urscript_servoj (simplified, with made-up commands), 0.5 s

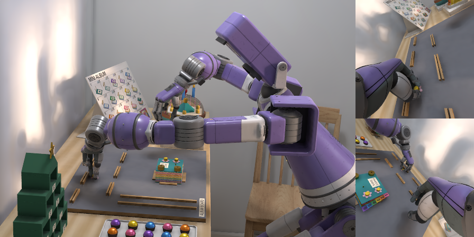R joints 138 54 -86 127 78 -73 51, 480 -104 173, 0 0 -100, 91 42 0, 22, tips 15 28 124, 23 65 126, 6 65 125, -10 40 66. L joints 122 21 -96 36 126 -63 -61, 702 127 32, 0 0 -100, -41 91 0, 8, tips 15 -34 124, 24 -55 126, 7 -59 126, -10 -40 62. Torso joints 304. Base. Camera 365 1854 763, 4 -96 -28, -100 -5 6
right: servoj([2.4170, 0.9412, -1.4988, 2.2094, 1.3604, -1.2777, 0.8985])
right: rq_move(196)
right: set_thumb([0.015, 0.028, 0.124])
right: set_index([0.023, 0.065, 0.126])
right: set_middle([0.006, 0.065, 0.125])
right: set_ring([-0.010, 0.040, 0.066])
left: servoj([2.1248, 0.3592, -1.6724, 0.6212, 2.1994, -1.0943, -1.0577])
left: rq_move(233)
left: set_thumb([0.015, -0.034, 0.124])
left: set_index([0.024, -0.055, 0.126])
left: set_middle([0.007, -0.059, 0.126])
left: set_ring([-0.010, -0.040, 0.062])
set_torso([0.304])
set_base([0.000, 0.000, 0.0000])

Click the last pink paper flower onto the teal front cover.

right: servoj([2.4177, 0.9416, -1.4985, 2.2091, 1.3613, -1.2778, 0.8978])
right: set_ring([-0.010, 0.040, 0.065])
left: servoj([2.3056, 0.5966, -1.8603, 1.2156, 2.0539, -0.8286, -0.5205])
left: rq_move(255)
left: set_thumb([0.017, -0.042, 0.121])
left: set_index([0.023, -0.051, 0.124])
left: set_middle([0.006, -0.052, 0.123])
left: set_ring([-0.010, -0.041, 0.058])
set_base([0.000, 0.000, -0.0001])
